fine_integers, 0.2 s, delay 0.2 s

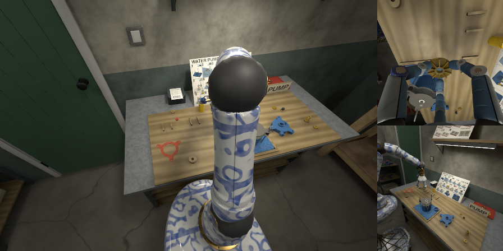R 465 -147 169, 1 0 -100, 81 -59 1, 42, tips 0 -28 146, 25 13 146, -27 15 146. Base. Camera 14 131 705, 62 -17 -77, -26 -97 0
46535,-14668,16866,27904,14245,182,4204,0,-2753,14551,2525,1335,14566,-2703,1513,14583,0,0,0

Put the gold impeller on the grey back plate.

41785,-23632,19800,27690,14675,94,2708,0,-1813,14230,1131,682,14046,-1257,744,14043,-20,17,3
